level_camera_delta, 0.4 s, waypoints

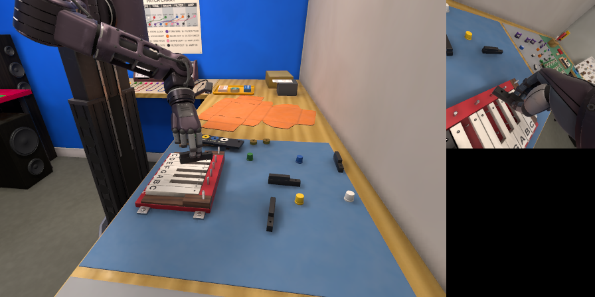R -75 269 510, 0 100 0, 29 0 -96, 7, tips 12 28 104, 20 47 106, 5 48 105, -8 35 47, -18 35 43. Base. Camera 374, -1 46 89, 100 2 0

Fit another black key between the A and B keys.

R472533481500546500493t502514495i498491497m500494497r500501499l500501500
